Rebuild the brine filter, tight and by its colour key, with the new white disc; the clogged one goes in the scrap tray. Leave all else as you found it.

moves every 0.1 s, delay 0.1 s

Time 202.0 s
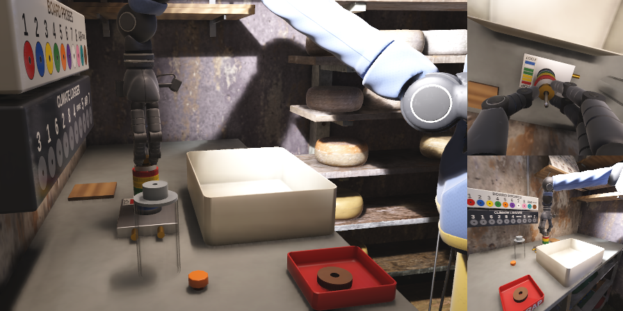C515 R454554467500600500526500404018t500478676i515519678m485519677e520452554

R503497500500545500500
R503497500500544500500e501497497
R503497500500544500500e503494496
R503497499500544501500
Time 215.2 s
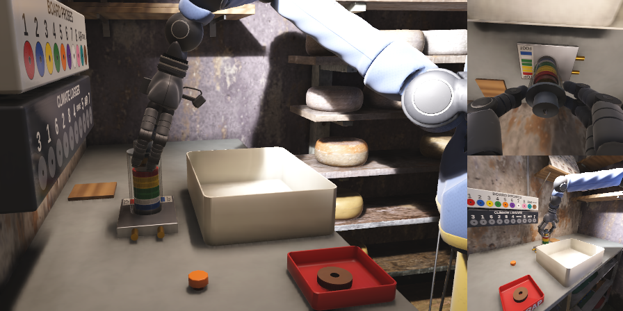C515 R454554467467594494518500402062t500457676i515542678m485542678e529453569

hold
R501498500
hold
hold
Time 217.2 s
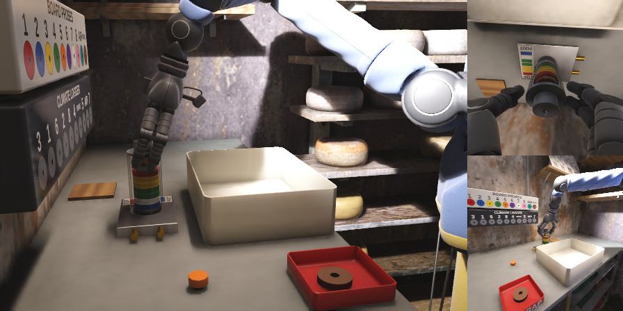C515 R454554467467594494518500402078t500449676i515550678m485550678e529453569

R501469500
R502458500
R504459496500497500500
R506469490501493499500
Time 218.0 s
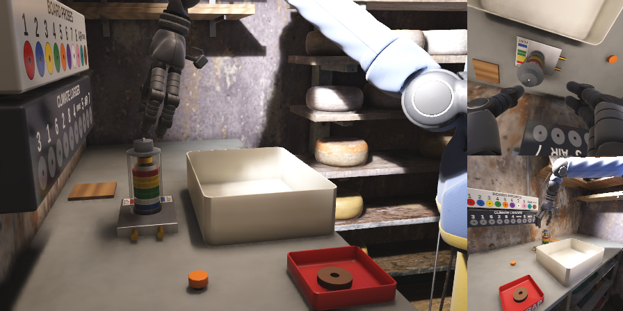C515 R460535455473595488544501410078t500449676i515550678m485550678e533444564

R526510448504463494500
R526519450504462495500
R524527452504463495500
R523530453505463496500
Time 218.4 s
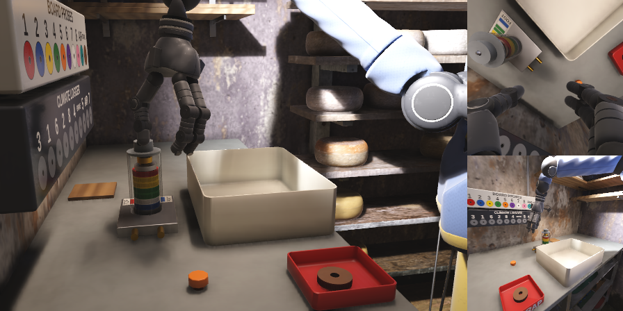C515 R470541434488598484584501445078t500449676i515550678m485550678e528439549

R523531454506463497500
R523533454506463498500
R522537457505463499500
R520541461505463500500
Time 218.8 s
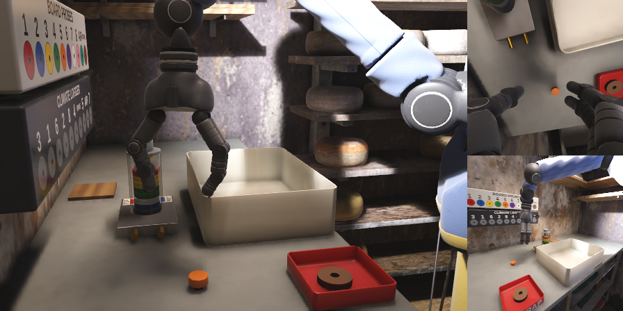C515 R479555414499600491600500496078t500449676i515550678m485550678e521435525

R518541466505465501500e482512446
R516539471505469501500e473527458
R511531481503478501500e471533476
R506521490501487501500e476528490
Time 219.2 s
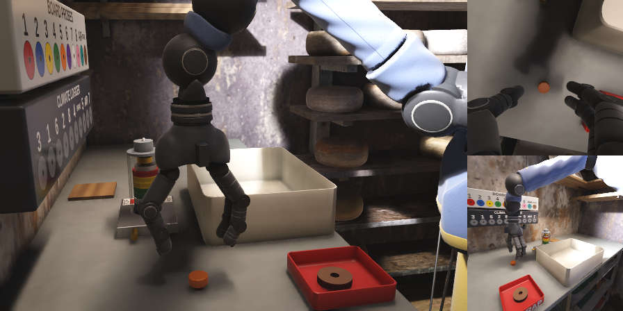C515 R486573400501600500590499543078t500449676i515550678m485550678e515438501

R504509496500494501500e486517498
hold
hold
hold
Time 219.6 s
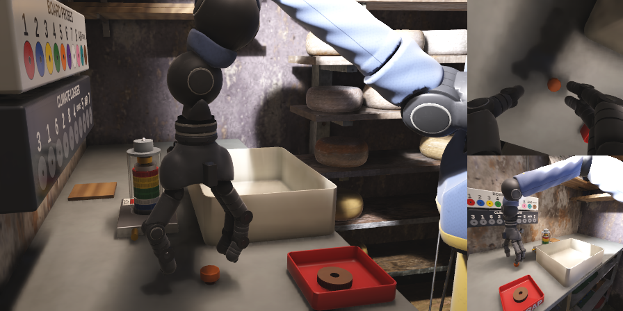C515 R487577399500600500587500550078t500449676i515550678m485550678e509445498

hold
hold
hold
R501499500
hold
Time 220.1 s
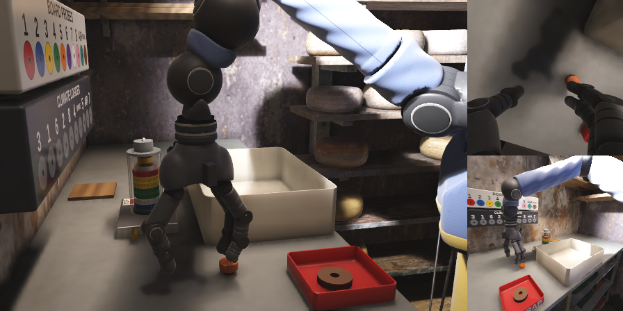C515 R487577399500600500587500550078t500449676i515550678m485550678e509445498

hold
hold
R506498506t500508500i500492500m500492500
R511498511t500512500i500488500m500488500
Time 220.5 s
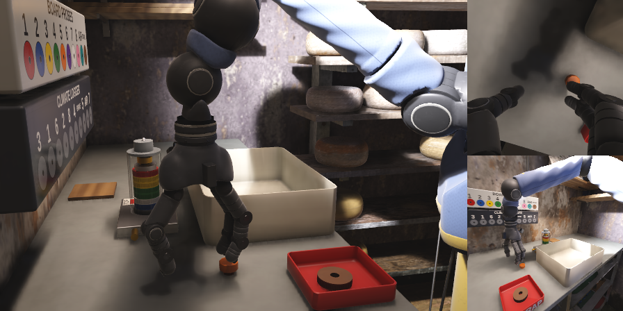C515 R487577399500600500587500550078t500449676i515550678m485550678e509445498

R519498519t500512500i500488500m500488500
R524498523t500512500i500488500m500488500
R522498520t500502500i500498500m500498500
R515498514t500506499i500495499m500495499
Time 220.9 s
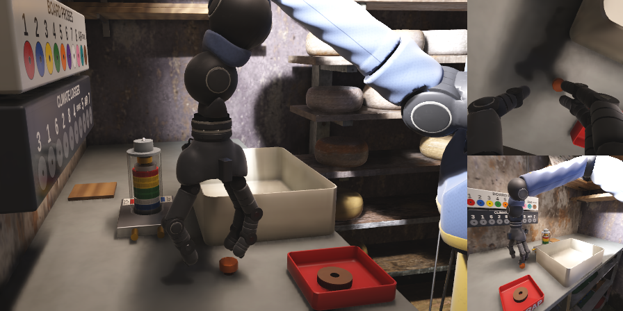C515 R493577406500600500587500550053t500462677i515537678m485538678e509445506

R508499507t500501500i500499500m500499500
Rt500505499i500495499m500496499
Rt500502500i500497500m500498500
Rt500503500m500498500
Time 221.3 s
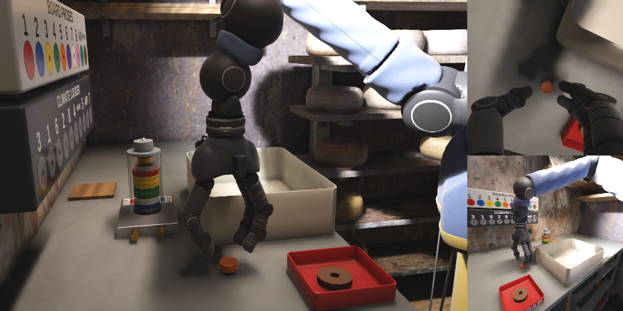C515 R497577409500600500587500550046t500466676i515534678m485534678e510445510

Rt500507499i500495499m500495499
Rt500501500i500499500m500499500
R502498500t500498501i500500501
Rt500496501i500502501m500501501
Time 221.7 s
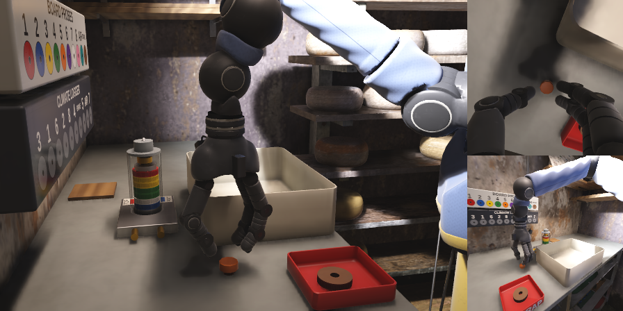C515 R497577409500600500587500550038t500470676i515530678m485531677e510445510

R502498500
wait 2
R502507500
R502515500
R502520500
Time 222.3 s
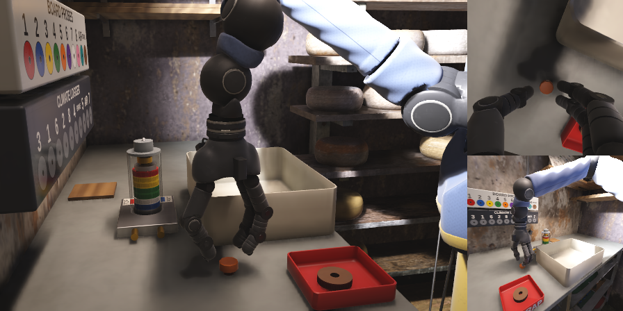C515 R498579409500600500587500550042t500467677i515531678m485532678e509445509

R501518500
R502510501
R502503501
hold
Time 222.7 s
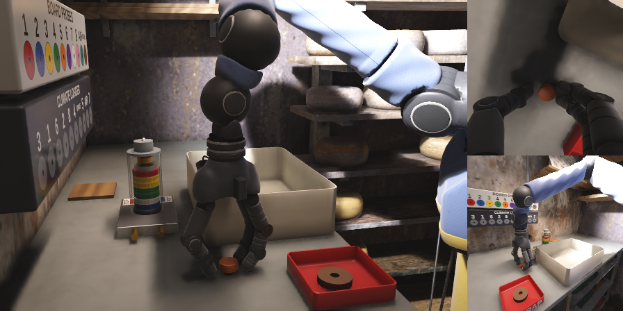C515 R498585409500600500587500550042t500467677i515531678m485532678e507448507

hold
R501498500t500505500i500495500m500495500
hold
Rt500505500i500495500m500495500
Rt500505500i500495500m500495500
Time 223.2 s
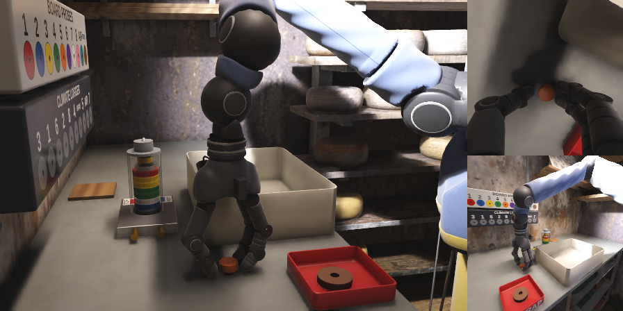C515 R498585409500600500587500550035t500470677i515528678m485529678e507448507

Rt500505500i500495500m500495500
Rt500505500i500495500m500495500
Rt500505500i500495500m500495500
Rt500499500i500494500m500495500
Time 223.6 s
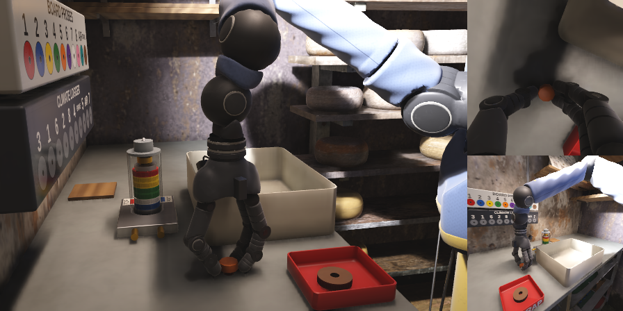C515 R498585409500600500587500550025t500476677i515523678m485523678e507448507

Rt500503499i500498499m500498499
Rt500508497i500495498m500495498
Rt500514495i500493497m500494497
Ri500492497m500493497
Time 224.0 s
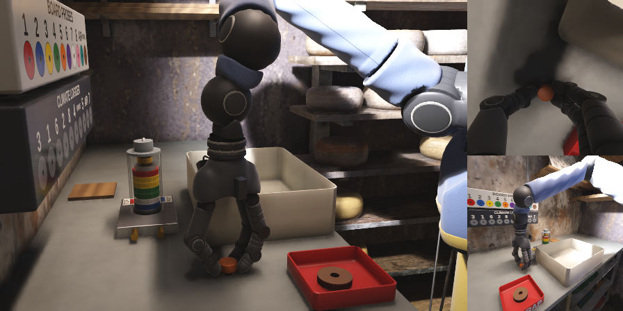C515 R498585409500600500587500550023t500476677i515521678m485521678e507448507

R501494500i500491497m500491497
R501487500499499500500
R501475502499494500500
R499462504500485500500
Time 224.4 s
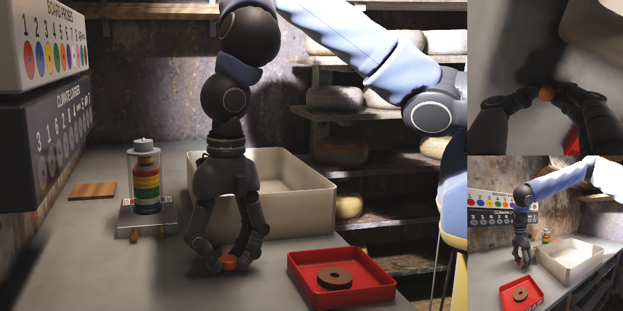C515 R497583409500600500587500550021t500478676i515521678m485521678e507448508

R497450506501476500500
R494444509501470500500
R488446517500466500500
R480453527500464500500e520483526
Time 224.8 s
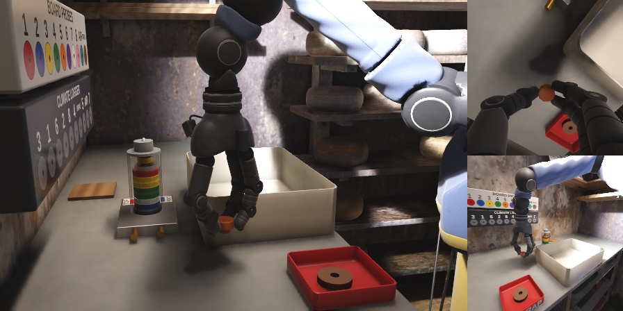C515 R496565411500600500567500574021t500478676i515521678m485521678e516438514

R474462536501464500500e518487527
R471468540501465500500e519488525
R470472542501466500500
R469472542501466501500
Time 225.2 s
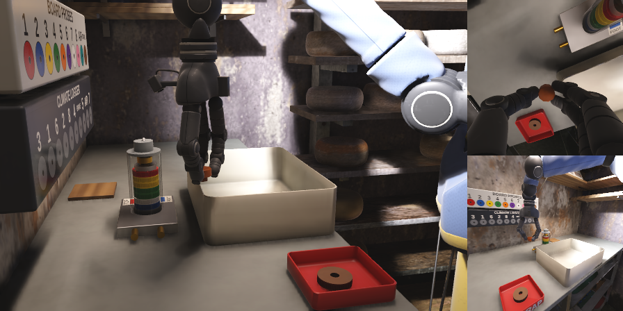C515 R485548425501600499521501598021t500478676i515521678m485521678e525432527

R468474543501466501500
R468477545501466501500
R467483546501466501500
R466490546501466500500
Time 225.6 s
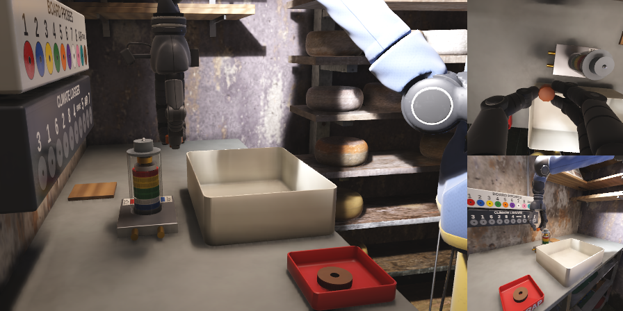C515 R472538444501600499472501596021t500478676i515521678m485521678e535426535

R467495544501468500500e505498504
R472498538501473501500e493510511
R481501528501480501500e486517514
R489504516501488501500e485516510
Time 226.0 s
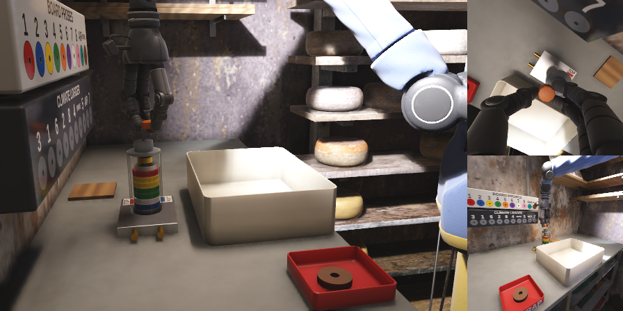C515 R458535462501600499432501574021t500478676i515521678m485521678e538425540

R497504506501495501500e489511504
Re493506500
R502499500
hold
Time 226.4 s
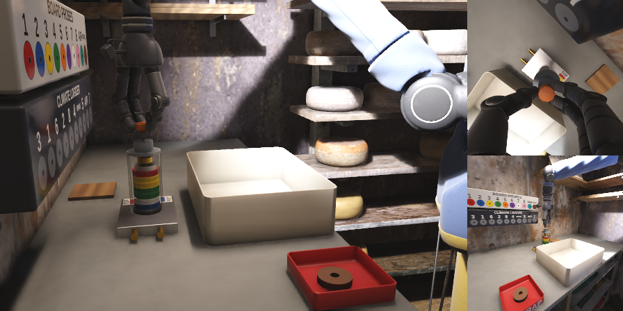C515 R455537466500600500425501566021t500478676i515521678m485521678e535430544

hold
hold
hold
R501501500
R501503500
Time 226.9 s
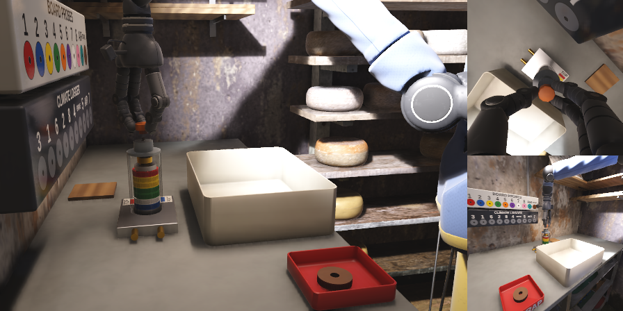C515 R455537466500600500425500566021t500478676i515521678m485521678e535430543

R501504500
R501504500
R502504500
R502502500
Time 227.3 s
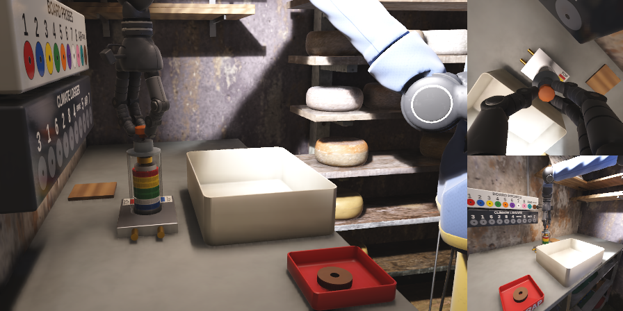C515 R454539466500600500425500566021t500478676i515521678m485521678e534431544

R501500500
R501498500
hold
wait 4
R501499500500507500500
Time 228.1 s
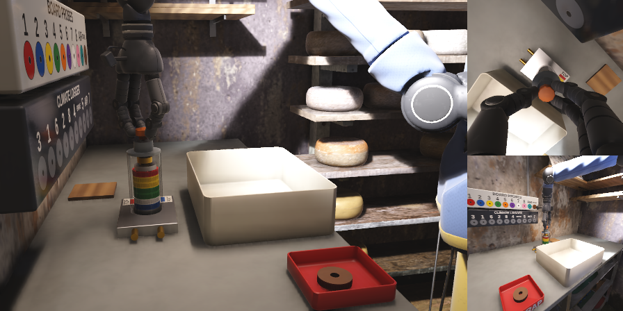C515 R454540466500600500425500566021t500478676i515521678m485521678e533431544

R501499500500517500500
R501499500500531500500
R501499500500544500500
R501499500500550500500
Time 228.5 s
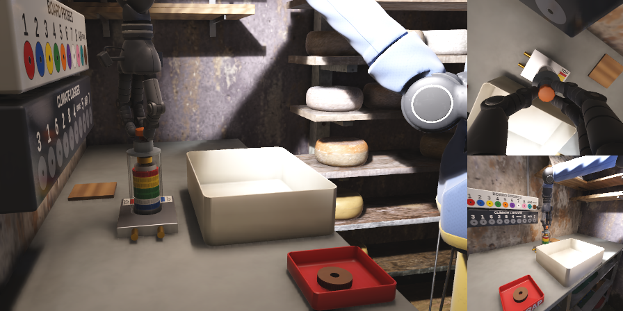C515 R454540466500600500443500582021t500478676i515521678m485521678e532433545

R501499500500551500500
R501499500500551501500
R501499500500550501500
R501499500500549500500
